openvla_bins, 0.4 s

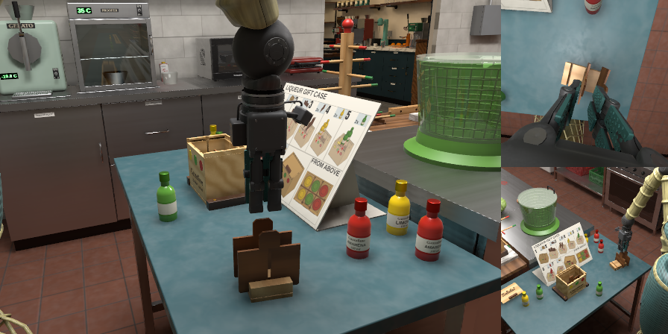R 20 47 656, 1 93 38, 19 37 -91, 24. Base. Camera 417, -2 -95 -32

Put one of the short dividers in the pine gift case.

128 151 139 128 126 127 46 128 128 128
